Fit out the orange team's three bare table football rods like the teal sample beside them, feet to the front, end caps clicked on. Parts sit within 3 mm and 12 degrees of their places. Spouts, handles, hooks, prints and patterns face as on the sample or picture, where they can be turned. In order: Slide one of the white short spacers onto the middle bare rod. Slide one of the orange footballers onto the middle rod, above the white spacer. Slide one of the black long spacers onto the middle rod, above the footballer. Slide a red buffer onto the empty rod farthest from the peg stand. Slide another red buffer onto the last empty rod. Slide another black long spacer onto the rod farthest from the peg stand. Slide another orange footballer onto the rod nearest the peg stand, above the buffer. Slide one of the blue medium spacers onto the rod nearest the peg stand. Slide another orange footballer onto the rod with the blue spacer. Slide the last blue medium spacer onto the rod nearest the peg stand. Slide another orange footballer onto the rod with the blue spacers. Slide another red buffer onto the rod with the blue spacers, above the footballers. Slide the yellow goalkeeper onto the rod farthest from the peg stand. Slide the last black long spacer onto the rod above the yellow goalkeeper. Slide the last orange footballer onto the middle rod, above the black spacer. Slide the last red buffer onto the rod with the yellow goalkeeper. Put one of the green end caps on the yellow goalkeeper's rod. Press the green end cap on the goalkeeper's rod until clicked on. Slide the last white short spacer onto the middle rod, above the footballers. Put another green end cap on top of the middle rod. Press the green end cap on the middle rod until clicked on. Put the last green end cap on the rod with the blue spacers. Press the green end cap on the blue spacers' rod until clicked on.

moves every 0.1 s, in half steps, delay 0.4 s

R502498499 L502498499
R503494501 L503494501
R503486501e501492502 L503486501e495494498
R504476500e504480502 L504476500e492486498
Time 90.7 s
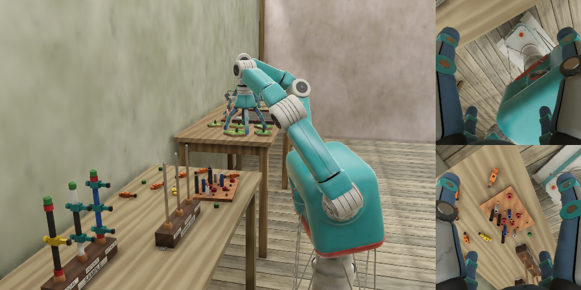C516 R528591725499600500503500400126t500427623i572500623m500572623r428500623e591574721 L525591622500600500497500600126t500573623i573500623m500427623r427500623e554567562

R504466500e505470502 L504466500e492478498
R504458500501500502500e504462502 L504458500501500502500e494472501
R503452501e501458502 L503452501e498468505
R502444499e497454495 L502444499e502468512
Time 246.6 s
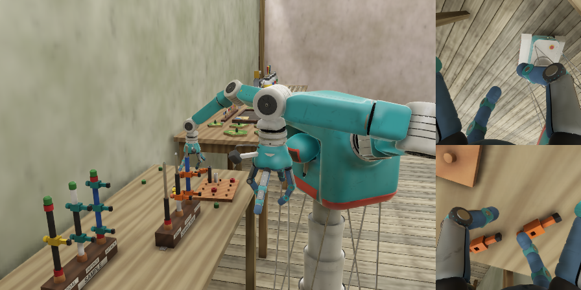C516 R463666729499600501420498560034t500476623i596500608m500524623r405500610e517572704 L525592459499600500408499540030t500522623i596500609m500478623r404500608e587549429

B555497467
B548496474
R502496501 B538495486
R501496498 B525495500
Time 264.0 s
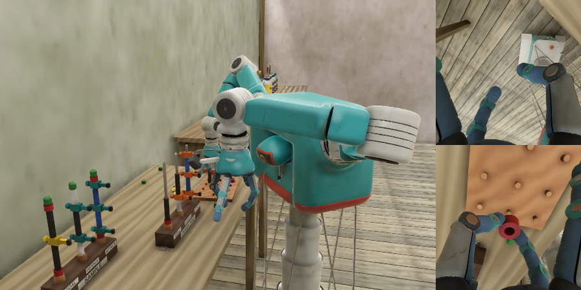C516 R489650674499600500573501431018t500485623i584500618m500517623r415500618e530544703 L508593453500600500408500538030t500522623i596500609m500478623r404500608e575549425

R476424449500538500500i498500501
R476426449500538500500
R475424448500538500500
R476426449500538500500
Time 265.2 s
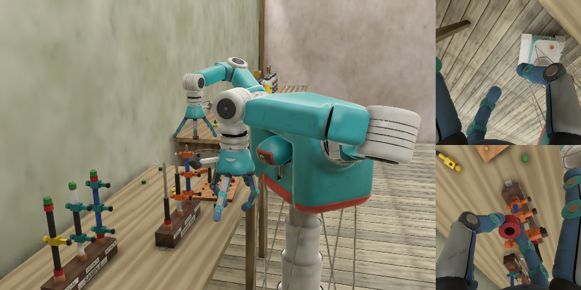C516 R473602640500600500498500400018t500485623i579500621m500517623r415500618e514547700 L508593453500600500408500538030t500522623i596500609m500478623r404500608e575549425

R487498471499514502500
R495498488e489496491
R499498497500502500500
hold
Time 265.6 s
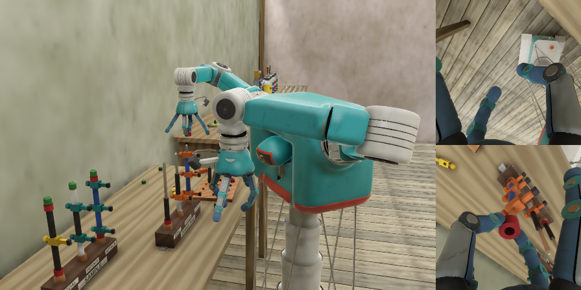C516 R467598627500600500475500403018t500485623i579500621m500517623r415500618e496551694 L508593453500600500408500538030t500522623i596500609m500478623r404500608e575549425

hold
hold
hold
hold
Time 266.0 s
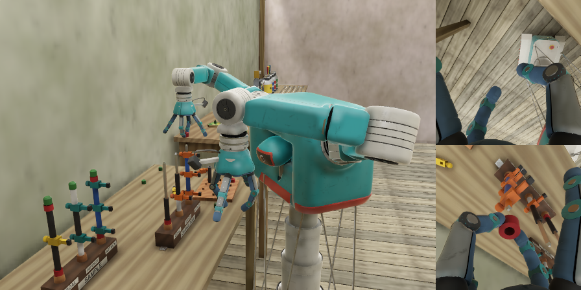C516 R466598626500600500472500404018t500485623i579500621m500517623r415500618e495551692 L508593453500600500408500538030t500522623i596500609m500478623r404500608e575549425

R503498502
hold
hold
hold
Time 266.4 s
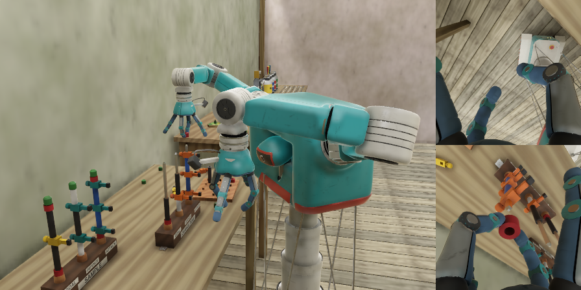C516 R466598626500600500472500404018t500485623i579500621m500517623r415500618e495551692 L508593453500600500408500538030t500522623i596500609m500478623r404500608e575549425

R501520503t500506497i499500500m500488494
R502542504498500499500t500505498m500490495
R502548504i499500500m500491496
R502540501t500505498i499500500m500492496
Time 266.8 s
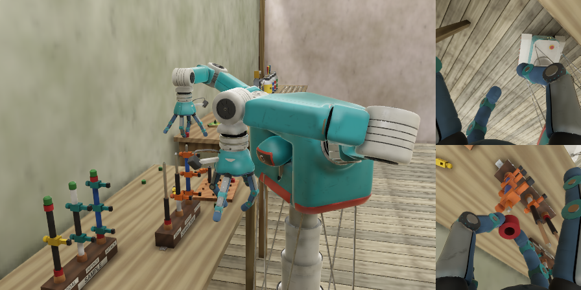C516 R467598626500600500472500404018t500485623i579500621m500517623r415500618e495550692 L508593453500600500408500538030t500522623i596500609m500478623r404500608e575549425

R501538498i501500500m500493497r499500499
R502538501t500505498i502500499r498500499
R502524501i502500499m500493497
R502506501t500504498i502500499r497500498
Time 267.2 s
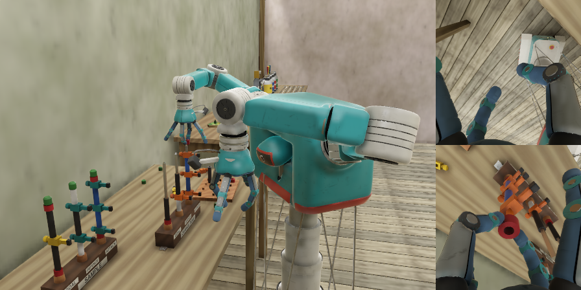C516 R467607627500600499472499404018t500484623i577500621m500516622r415500618e495553693 L508593453500600500408500538030t500522623i596500609m500478623r404500608e575549425

Ri502500499r497500498
Ri502500499r497500498
Rt500503499m500495498
R502498501t500501500i499500500m500498500r501500500
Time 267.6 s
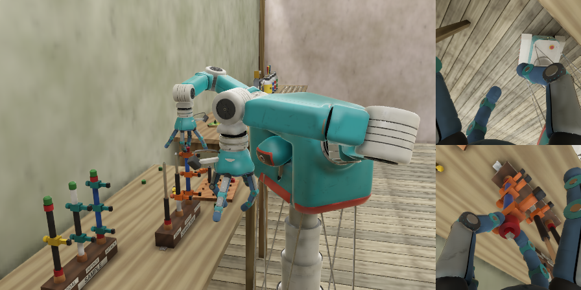C516 R467613626500600499472499404019t500485623i579500620m500517623r415500618e494554693 L508593453500600500408500538030t500522623i596500609m500478623r404500608e575549425

Rt500499500m500501500r502500501
Rt500498500m500502500
R502490501t500497500m500503500
R500468504500502500500t500496500m500504500
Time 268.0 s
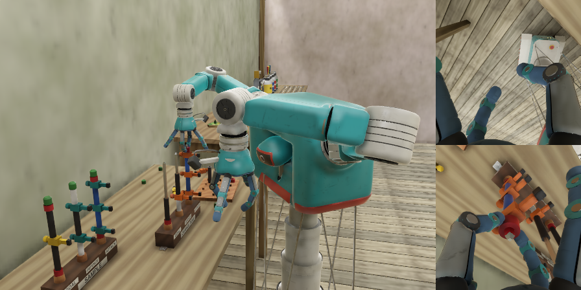C516 R467613626500600499472499404020t500484623i580500620m500518623r413500616e495554693 L508593453500600500408500538030t500522623i596500609m500478623r404500608e575549425

R495448513500504500500t500492500i507500496m500506500r495500497
R487438539502514501500i510500494m500504500r492500494
R478444566502526501500i513500492m500503500r492500494
R473480577499534502500i510500493r494500495
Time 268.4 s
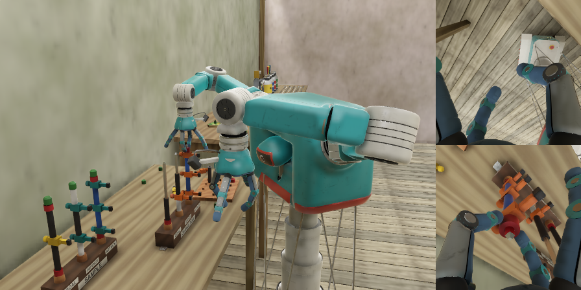C516 R467610627500600499471499404026t500481623i579500620m500521623r415500617e495553693 L508593453500600500408500538030t500522623i596500609m500478623r404500608e575549425

R473524577500536500500i507500495
R475558571500538500500i504500496r498500498
R477576563500538500500
R480586558500536500500r498500498
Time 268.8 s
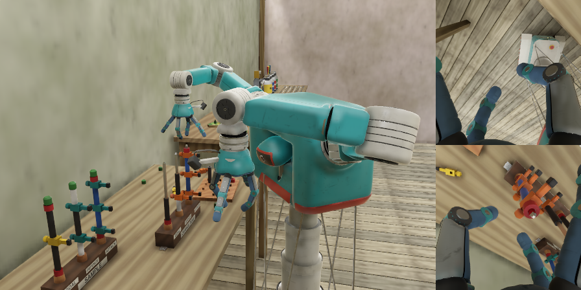C516 R462601639499600499456499410037t500475623i592500612m500525623r406500610e504550698 L508593453500600500408500538030t500522623i596500609m500478623r404500608e575549425

R479590555502534501500i503500497r497500497
R480590553502534501500i503500497
R480590553500534500500
R482590554499534502500r498500498
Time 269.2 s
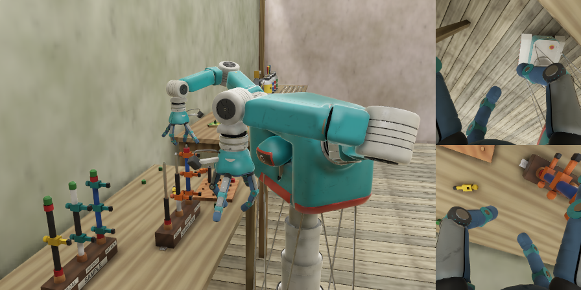C516 R457616653500600499433500426037t500475623i593500611m500525623r406500611e510550700 L508593453500600501408500538030t500522623i596500609m500478623r404500608e575549425

R482590554499534502500
R480588553500534500500
R480590553502534501500
R480590553502534501500
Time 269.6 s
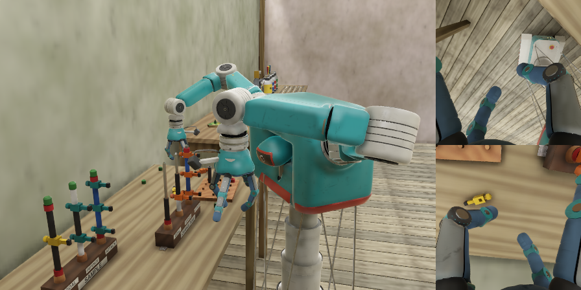C516 R453637665500600500416500445037t500475623i593500612m500525623r406500610e508554701 L508593453500600501408500538030t500522623i596500609m500478623r404500608e575549425

R482586554500534500500r498500498e467536490
R484574546500528500500e473534491
R485554533502522501500
R496530519r498500498
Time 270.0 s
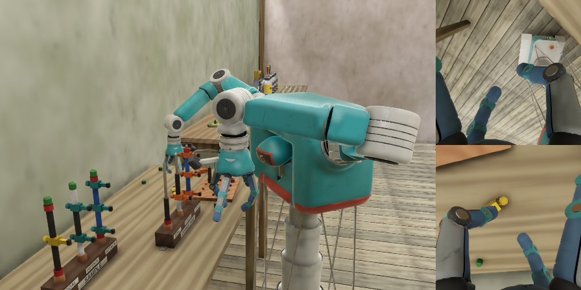C516 R448656676500600500405500468037t500475623i592500612m500525623r406500611e503561700 L508593453500600500408500538030t500522623i596500609m500478623r404500608e575549425

R500508507499504502500
hold
Rr498500498
hold
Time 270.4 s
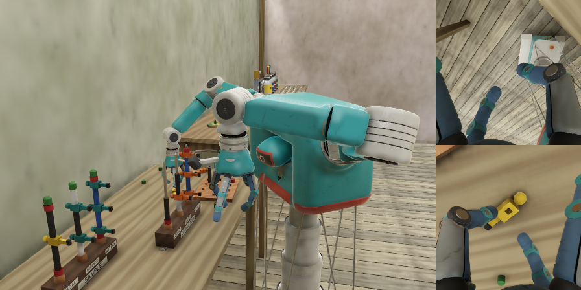C516 R445669684500600501401500484037t500475623i592500612m500525623r407500612e498568698 L508593453500600500408500538030t500522623i596500609m500478623r404500608e575549425

Rr498500498
hold
R498496499
hold
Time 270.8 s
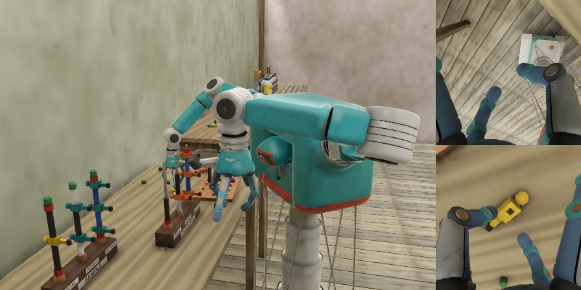C516 R445669684499600500401499484037t500475623i592500612m500525623r409500613e498568698 L508593453500600500408500538030t500522623i596500609m500478623r404500608e575549425

hold
hold
R502528501500502500500
R502556501
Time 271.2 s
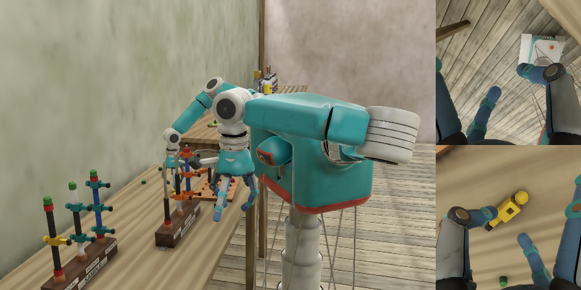C516 R445669684499600500401499484037t500475623i592500612m500525623r410500614e498568698 L508593453500600500408500538030t500522623i596500609m500478623r404500608e575549425

R502556501501502498500
R500536500
R503516499
hold
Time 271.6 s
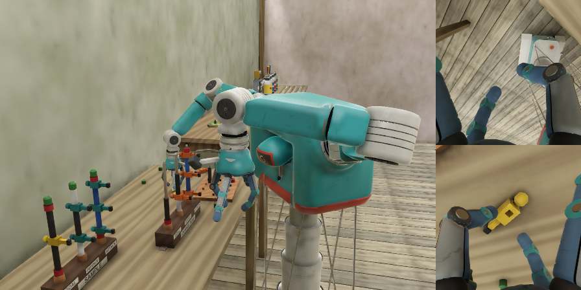C516 R445675684499600500401499485037t500475623i592500612m500525623r410500614e496571698 L508593453500600500408500538030t500522623i596500609m500478623r404500608e575549425

hold
Rt500505500m500496500r494500495
Rm500495500
Rt500505500m500495500
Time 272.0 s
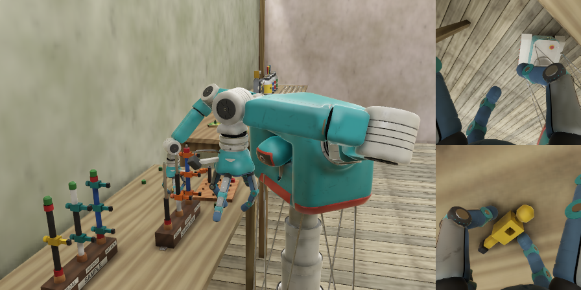C516 R445680684500600501401500486037t500475623i592500612m500525623r410500614e494575697 L508593453500600500408500538030t500522623i596500609m500478623r404500608e575549425

Rt500505500m500495500
Rt500505500m500495500
Rt500505500m500495500
Rt500505500m500495500
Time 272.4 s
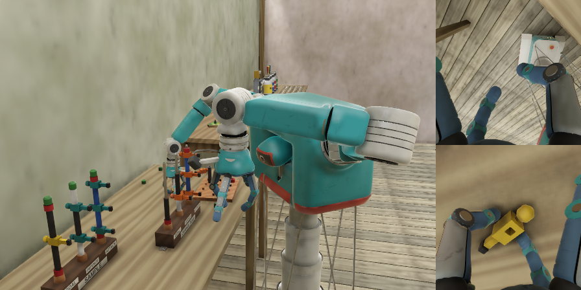C516 R445680684500600501401500486028t500479623i592500612m500521623r405500610e494575697 L508593453500600500408500538030t500522623i596500609m500478623r404500608e575549425

Rt500505500m500494500
Rt500503498m500496498
Rt500506496i502500498m500491494r501500501
Rt500509495i499500501m500486492r505500504
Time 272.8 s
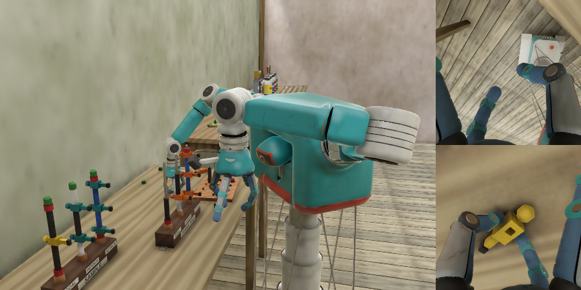C516 R445680684500600501401500486018t500485624i592500612m500517624r404500609e494575697 L508593453500600500408500538030t500522623i596500609m500478623r404500608e575549425

Rt500509495i497500503r507500506
R502494501i496500503
R500470500i496500503r505500504
R500444496500496500500i496500503r505500504
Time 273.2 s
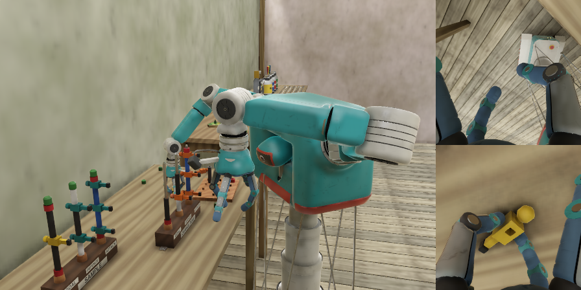C516 R445680684500600501401500486016t500486623i591500613m500515623r405500610e494575697 L508593453500600500408500538030t500522623i596500609m500478623r404500608e575549425

R502428485500482500500
R504426477500468500500
R503438471500462500500
R503454471500462500500
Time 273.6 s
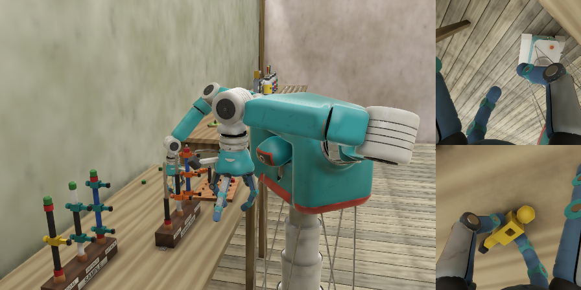C516 R445675684500600501401500485016t500486623i587500616m500515623r412500616e496571698 L508593453500600500408500538030t500522623i596500609m500478623r404500608e575549425

R503460471500462500500
R504462470500462500500
R504462470500462500500
R503462471500462500500
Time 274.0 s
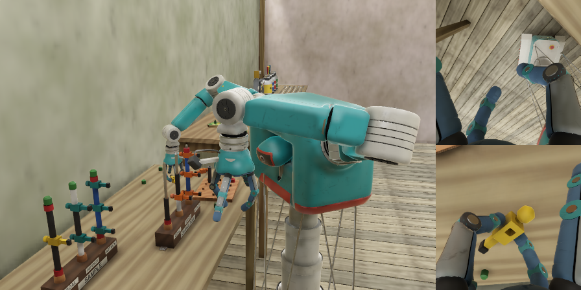C516 R446662678499600501408500460016t500486623i585500617m500515623r414500617e499565699 L508593453500600500408500538030t500522623i596500609m500478623r404500608e575549425

R503464471500462500500
R501464470500462500500
R503462471498462499500
R503462471498460499500
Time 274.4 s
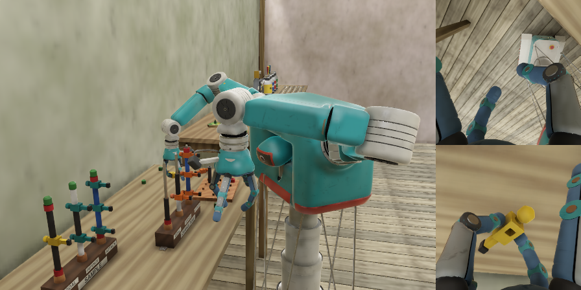C516 R446654672499600501423500436016t500486623i585500617m500515623r414500617e501562699 L508593453500600500408500539030t500522623i596500609m500478623r404500608e575549425

R504462470500460500500
R504462470500462500500
R503462471500462500500
R503464471500462500500
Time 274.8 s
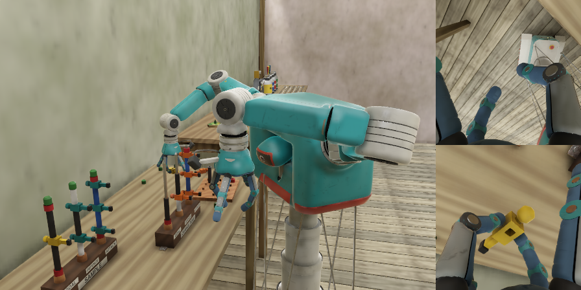C516 R447647665500600500445500417016t500486623i585500617m500515623r414500617e501560699 L508593453500600500408500539030t500522623i596500609m500478623r404500608e575549425

R504462470500462500500
R504462470500462500500
R503462471500460500500
R503462471500460500500e492490493
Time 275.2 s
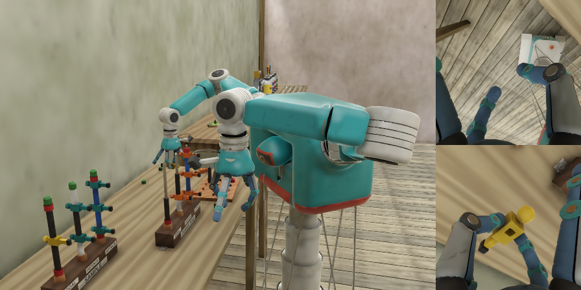C516 R447639659499600500471500404016t500486623i585500617m500515623r414500617e501558698 L508593453500600500408500538030t500522623i596500609m500478623r404500608e575549425

R504462470500462500500
R504462470500462500500
R503464471500462500500
R501462470500462500500
